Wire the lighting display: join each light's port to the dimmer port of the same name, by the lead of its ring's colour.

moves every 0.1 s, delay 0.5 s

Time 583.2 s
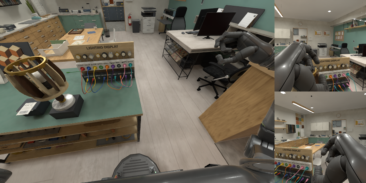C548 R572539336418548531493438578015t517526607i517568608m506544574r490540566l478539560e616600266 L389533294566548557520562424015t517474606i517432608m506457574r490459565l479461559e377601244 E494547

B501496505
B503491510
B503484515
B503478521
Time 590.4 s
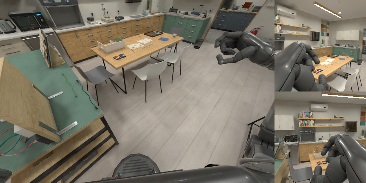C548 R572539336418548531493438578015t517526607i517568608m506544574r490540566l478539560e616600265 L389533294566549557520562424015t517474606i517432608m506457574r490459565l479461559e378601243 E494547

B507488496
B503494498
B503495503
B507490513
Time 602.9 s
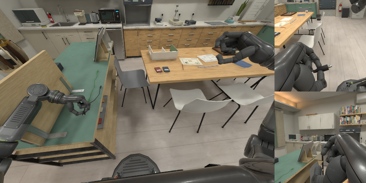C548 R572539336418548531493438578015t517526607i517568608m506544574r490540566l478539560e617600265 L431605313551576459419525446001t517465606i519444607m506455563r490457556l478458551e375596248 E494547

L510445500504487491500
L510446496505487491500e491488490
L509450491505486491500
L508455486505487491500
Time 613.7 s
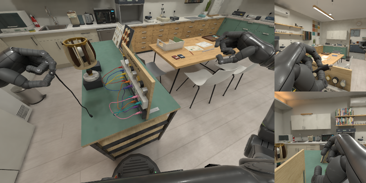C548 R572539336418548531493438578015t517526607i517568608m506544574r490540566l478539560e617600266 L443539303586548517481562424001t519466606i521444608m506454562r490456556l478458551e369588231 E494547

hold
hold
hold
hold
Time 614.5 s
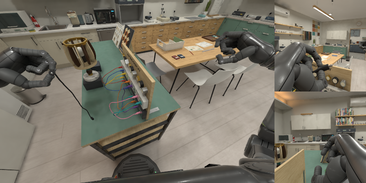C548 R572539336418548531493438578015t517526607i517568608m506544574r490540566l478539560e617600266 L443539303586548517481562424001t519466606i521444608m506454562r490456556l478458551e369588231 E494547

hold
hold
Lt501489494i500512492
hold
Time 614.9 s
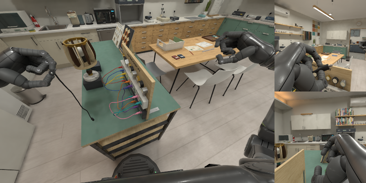C548 R572539336418548531493438578015t517526607i517568608m506544574r490540566l478539560e617600266 L443539303586548517481562424001t519466606i521444608m506454562r490456556l478458551e369588231 E494547

hold
L501500502500499500500
L502499505500498500500
L505499509500497500500
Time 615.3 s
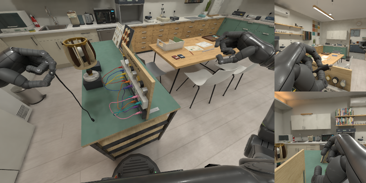C548 R572539336418548531493438578015t517526607i517568608m506544574r490540566l478539560e617600266 L443539303586548517481562424001t519466606i521444608m506454562r490456556l478458551e369588231 E494547

L507499513500496500500
L508500515500495500500
L508499516500494500500
L509499516500494500500
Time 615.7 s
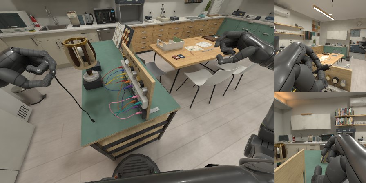C548 R572539336418548531493438578015t517526607i517568608m506544574r490540566l478539560e617600266 L444539303586548518481562423001t518466606i519444608m506454562r490456556l478458551e368587231 E494547

L509499516500494500500
L509499515500494500500
L509499515500494500500e492457497
L508499514500495500500e494464500
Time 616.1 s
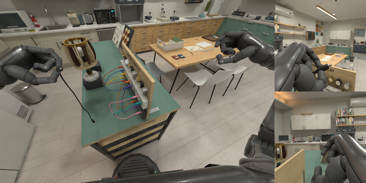C548 R572539336418548531493438578015t517526607i517568608m506544574r490540566l478539560e617600266 L446539308584549522485561422001t518466606i519444608m506454562r490456556l478458551e366580231 E494547

L506499511501496500500e498480505
L503499507e500494506
L501500504e500500504
Lt500489495
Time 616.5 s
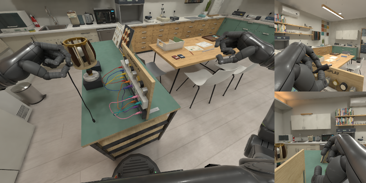C548 R572539336418548531493438578015t517526607i517568608m506544574r490540566l478539560e617600266 L450539315582549529491561421001t518466606i519444608m506454562r490456556l478458551e362566230 E494547

hold
hold
hold
hold
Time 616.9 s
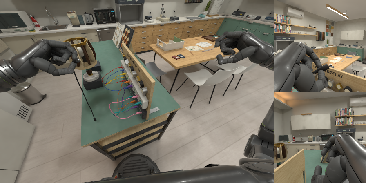C548 R572539336418548531493438578015t517526607i517568608m506544574r490540566l478539560e617600266 L452539318581549533495562422001t518466606i519444608m506454562r490456556l478458551e361561232 E494547

hold
L499508508497497501500
L499518517495495502500
L499529529492493503500
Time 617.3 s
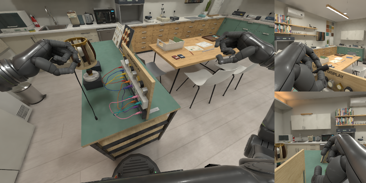C548 R572539336418548531493438578015t517526607i517568608m506544574r490540566l478539560e617600266 L452539319581549533495562422001t517466606i519444608m506454562r490456556l478458551e361561232 E494547

L499535538490491504500
L499538544489490505500
L500536546489490506500t501486493i503514490
L501533546489491506500t501484491i504517488
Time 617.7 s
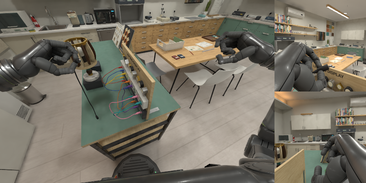C548 R572539336418548531493438578015t517526607i517568608m506544574r490540566l478539560e617600266 L452541320580550534496560420001t517466606i519444608m506454562r490456556l478458551e362564235 E494547

L501532546488491505500t501481489i504519486
L500534544488490505500t502479487i505520483
L499537541489490505500t503477485i506522481
L498543536489491505500t504476484i506523480
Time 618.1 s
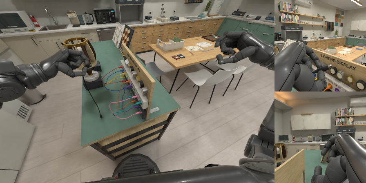C548 R572539336418548531493438578015t517526607i517568608m506544574r490540566l478539560e617600265 L452555335573559535503549413001t517466606i519444608m506454562r490456556l478458551e368577251 E494547

L496547529488492504500
L494551520488492504500
L492554513488491504500
L490555505488492504500
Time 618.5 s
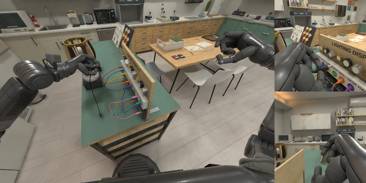C548 R572539336418548531493438578015t517526607i517568608m506544574r490540566l478539560e617600265 L452569353564569533511535407001t516465606i519444608m506454562r490456556l478458551e376584266 E494547

L489555498488492503500t502479487i505522482
L486554490488493503500t501483490i504519486
L485552485488493503500t501487493i504515489m500500499r500499498l500499499e496508486
L486552483488493503500t500490495i502513491r500500499e496507486
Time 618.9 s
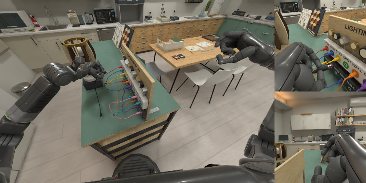C548 R572539336418548531493438578015t517526607i517568608m506544574r490540566l478539560e617600265 L450588363557577528519520404001t517465606i519444608m506454562r490456556l478458551e381589270 E494547

L489549485489494502500
L494542490490495501500i503513491m500500501l500500501
L499530496493496501500
L502516499496498501500
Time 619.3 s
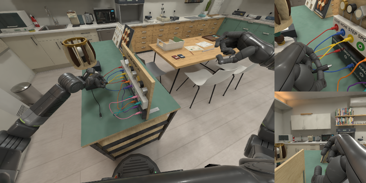C548 R572539336418548531493438578015t517526607i517568608m506544574r490540566l478539560e616600265 L445610362551584520529505404001t516465606i519444608m506454562r490456556l478458551e382594266 E494547

hold
hold
hold
L499499500
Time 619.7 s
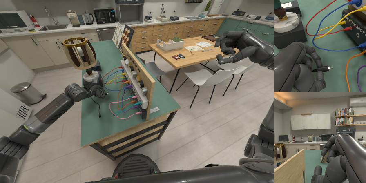C548 R572539336418548531493438578015t517526607i517568608m506544574r490540566l478539560e617600265 L442628357548587511536493407001t514466606i519444608m506455562r490456555l478457550e383598264 E494547

L501500501
L508501505
L517503510500499500500
L527505516
L535507520500498500500
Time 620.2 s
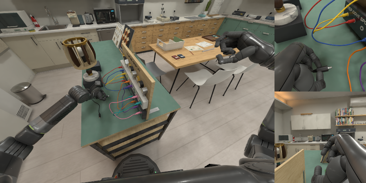C548 R572539336418548531493438578015t517526607i517568608m506544574r490540566l478539560e617600265 L442631357547588510537491408001t514466606i519444608m506454562r490457555l478457551e384598264 E494547

L539508522500498500500
L541509522501497500500
L540509520t503488494r500500501l501501500e535507524
L539510518e534505522
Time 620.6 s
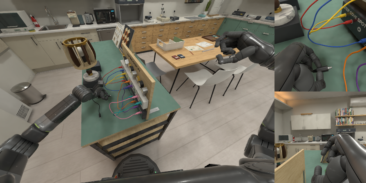C548 R572539336418548531493438578015t517526607i517568608m506544574r490540566l478539560e617600265 L448633360547588510538491408001t514466606i519444608m506454562r490457555l478457551e389601269 E494547

L531507514500499500500t505483490i503516490e528503517
L522506509t505481488i504518488e521503511
L511502504t505481489i504517489
Lt503486493i502514492m500500499r499500499l500499499
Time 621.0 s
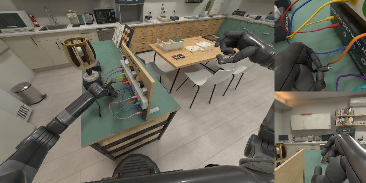C548 R572539336418548531493438578015t517526607i517568608m506544574r490540566l478539560e616600265 L464637369546588512540491409001t514466606i519444608m506454562r490457555l478458551e403605279 E494547

Lt503487494i502512493
hold
Lt503487493i501513492m500500501l500500501
hold
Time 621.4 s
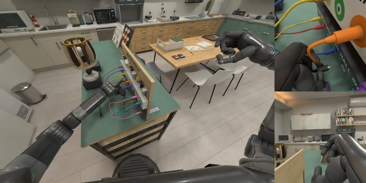C548 R572539336418548531493438578015t517526607i517568608m506544574r490540566l478539560e616599265 L474639373546588512541491409001t516465606i519445608m506454562r490457556l478458551e411606284 E494547

hold
L499499498
hold
hold
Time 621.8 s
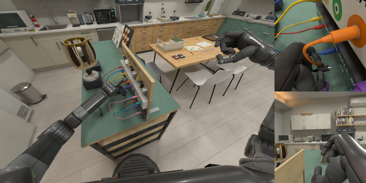C548 R572539336418548531493438578015t517526607i517568608m506544574r490540566l478539560e616599265 L474639373546588512541491409001t516466607i521445608m506454562r489457555l478457550e411606284 E494547

hold
hold
L502496498501500498500
L505494496502501496500
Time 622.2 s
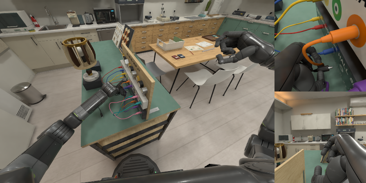C548 R572539336418548531493438578015t517526607i517568608m506544574r490540566l478539560e616599265 L474639373546588512541491409001t516466607i521445608m506454563r489457555l477458551e411606284 E494547

L507495496502501496500
L507497497
L507497500
L507498501500500499500
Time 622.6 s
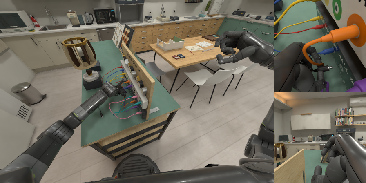C548 R572539336418548531493438578015t517526607i517568608m506544574r490540566l478539560e616599265 L474639373547588512541491409001t516466607i521445608m506454563r489457555l477458551e411606283 E494547

L506499502
L505499501
L504499501
L505498500
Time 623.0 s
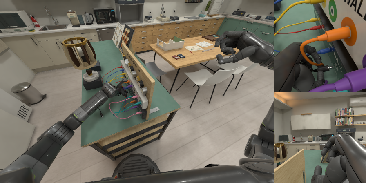C548 R572539336418548531493438578015t517526607i517568608m506544574r490540566l478539560e616599265 L477637372550586513540491409001t516466607i521445608m506454563r489457555l477458551e412607283 E494547

L506498499t504484491i501515490r500500501
L507497499t504482489i501517488
L507497499501500500500t505479487i502519486
Lt506477485i504521484
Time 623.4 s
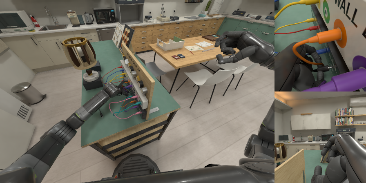C548 R572539336418548531493438578015t517526607i517568608m506544574r490540566l478539560e616599265 L479637373550585513540490409001t515466607i521445608m506454563r489457555l477458551e414607284 E494547

Lt507475484i505523482
Lt508475483i505524481
hold
hold
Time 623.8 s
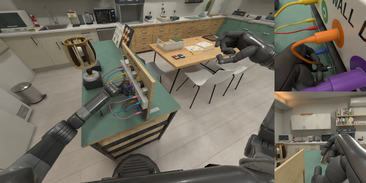C548 R572539336418548531493438578015t517526607i517568608m506544574r490540566l478539560e617599265 L481637373550585514541491409000t514465606i519445608m506454563r489457556l477458551e415607284 E494547

hold
hold
hold
hold
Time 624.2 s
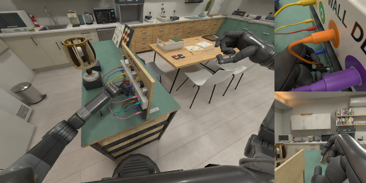C548 R572539336418548531493438578015t517526607i517568608m506544574r490540566l478539560e617599265 L481637373550585514541491409000t511464605i519445608m506454563r489457556l477458551e415607284 E494547

hold
hold
L505498500500499500500
L509497500500498500500
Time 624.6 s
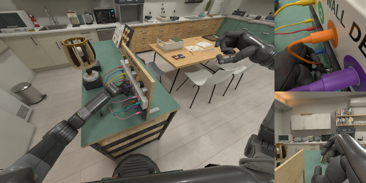C548 R572539336418548531493438578015t517526607i517568608m506544574r490540566l478539560e617599265 L481637373550585514540491409000t510463605i519445608m506454563r489457556l477458551e415607284 E494547

L511496500500497500500
L512497500
L510497501500498500500t514476485i505523482
L509497501
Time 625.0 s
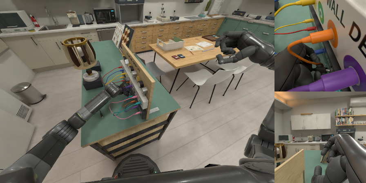C548 R572539336418548531493438578015t517526607i517568608m506544574r490540566l478539560e617599265 L482637373550585514541491409000t510463605i519445608m506454563r489457556l477458551e415607284 E494547

hold
Lt517476485i505522481
hold
hold
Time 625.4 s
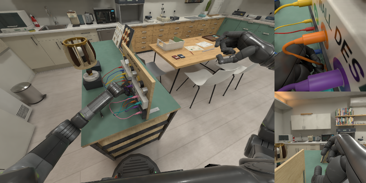C548 R572539336418548531493438578015t517526607i517568608m506544574r490540566l478539560e617599265 L484637373550585516544491410000t504461603i520448607m506454563r489457556l477458551e418608285 E494547

hold
hold
hold
hold
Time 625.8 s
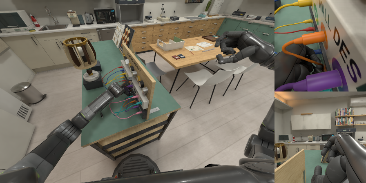C548 R572539336418548531493438578015t517526607i517568608m506544574r490540566l478539560e617599265 L485636374550585517544491411000t504461603i520449607m506454563r489457556l477458551e419608285 E494547

hold
hold
L504498499499502501500
L500499499
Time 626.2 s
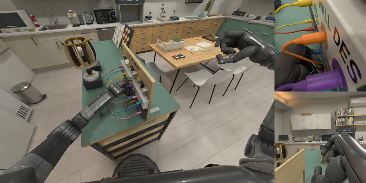C548 R572539336418548531493438578015t517526607i517568608m506544574r490540566l478539560e617599265 L485636374550585517544491411000t503461603i520449607m506454563r489457556l477458551e419608285 E494547

L500499499499502501500
L500499499
Lt518475485i505521481
hold
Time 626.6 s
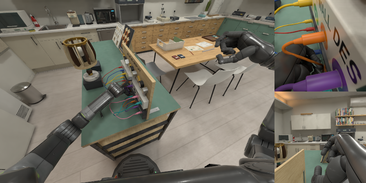C548 R572539336418548531493438578015t517526607i517568608m506544574r490540566l478539560e617599265 L485636374550585516544491411000t503461603i520449607m506454563r489457556l477458551e419608285 E494547

hold
hold
Lt517479487i503512487m500501500l501501500
Lt511497498i499493503m500502503r500500502l501500501
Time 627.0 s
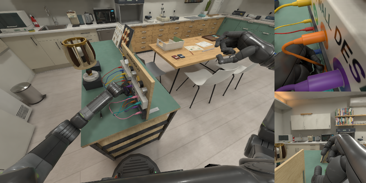C548 R572539336418548531493438578015t517526607i517568608m506544574r490540566l478539560e616599265 L484637373550585515542491410000t502460603i520452606m506454563r489457556l477458551e417608285 E494547

Lt508513507i496479511m500504506r500502506l501502503
Lt507521509i494469513m500501510l501502505
Lt508524508i494466514m500500509
Lt514522505i495470510r500500502
